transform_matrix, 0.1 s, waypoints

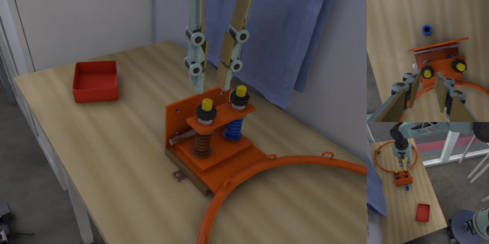R 690 672 218, 0 0 -100, 35 94 0, 33. Camera 1007 358 465, -61 50 -62, 60 80 5
matrix: -0.938 0.346 -0.002 0.690 0.346 0.938 -0.003 0.672 0.001 -0.004 -1.000 0.218; gripper: 0.033

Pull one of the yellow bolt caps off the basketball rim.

matrix: -0.943 0.334 -0.004 0.689 0.334 0.943 0.002 0.671 0.005 0.000 -1.000 0.187
